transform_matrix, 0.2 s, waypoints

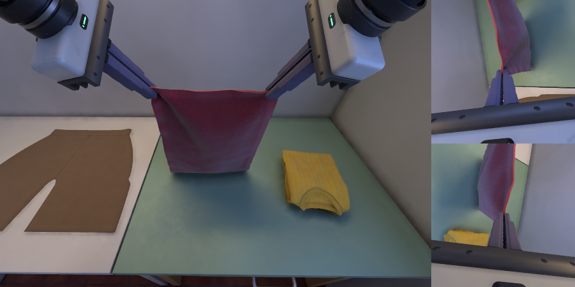R 476 -98 1194, 49 29 -82, 85 5 52, 3. L 465 158 1194, 52 -24 -82, -85 -4 -53, 3. Base. Head 3 45. Camera 151 4 1361, 71 4 -71, 5 -100 0
right matrix: -0.187 0.853 0.487 0.476 0.957 0.045 0.288 -0.098 0.223 0.520 -0.825 1.194; gripper: 0.003
left matrix: -0.097 -0.847 0.523 0.465 -0.969 -0.039 -0.242 0.158 0.225 -0.530 -0.818 1.194; gripper: 0.003
base: 0.000 0.000 0.000
head: 0.052 0.787

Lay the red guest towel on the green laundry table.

right matrix: -0.165 0.883 0.439 0.454 0.963 0.048 0.266 -0.099 0.214 0.467 -0.858 1.170; gripper: 0.000
left matrix: -0.074 -0.878 0.473 0.443 -0.973 -0.039 -0.226 0.157 0.217 -0.477 -0.852 1.170; gripper: 0.000
head: 0.053 0.788
